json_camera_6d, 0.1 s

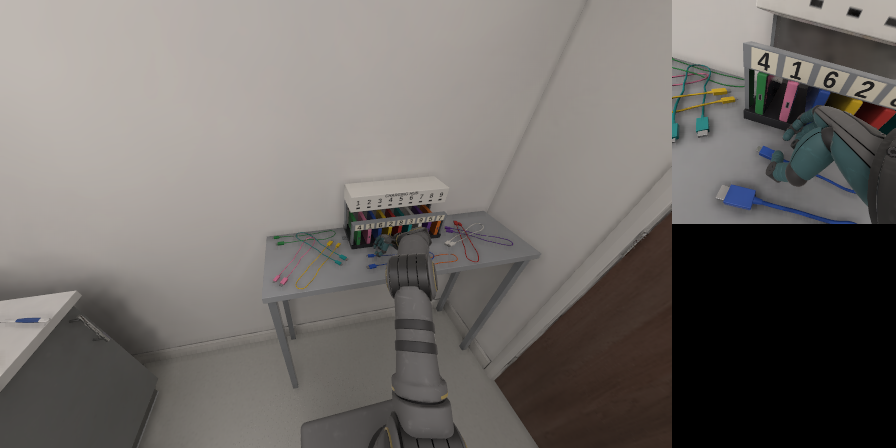R 155 110 894, -53 70 48, -4 -59 81, 10, tips 15 23 91, 14 56 92, 5 36 63. Base. Camera 1503, 0 -81 -59
{"arm": {"position": [0.155, 0.110, 0.894], "rotation": [-0.847, -0.409, -0.341, -0.042, -0.588, 0.808], "gripper": 0.010, "thumb": [0.015, 0.023, 0.091], "index": [0.014, 0.056, 0.092], "middle": [0.005, 0.036, 0.063]}, "base": [0.000, 0.000, 0.000]}

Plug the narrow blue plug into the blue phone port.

{"arm": {"position": [0.143, 0.125, 0.905], "rotation": [-0.847, -0.410, -0.338, -0.037, -0.588, 0.808], "gripper": 0.010, "thumb": [0.015, 0.023, 0.091], "index": [0.014, 0.056, 0.091], "middle": [0.005, 0.037, 0.062]}, "base": [0.000, 0.000, 0.000]}
